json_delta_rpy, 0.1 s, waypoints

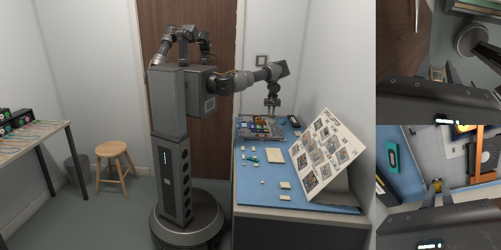R 609 -359 847, 1 0 -100, -42 91 0, 17. L 537 160 1123, 0 1 -100, -93 -37 -1, 38. Base. Camera -1061 -849 1509, 73 55 -40, 59 -81 -4

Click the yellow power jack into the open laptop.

{"right": {"position": {"x": 0.0, "y": 0.3, "z": 1.9}, "rotation": {"roll": 0.1, "pitch": 0.3, "yaw": 0.1}, "grip": 0.10}, "left": {"position": {"x": -0.2, "y": -0.6, "z": -0.2}, "rotation": {"roll": 0.1, "pitch": -0.4, "yaw": -0.3}}}
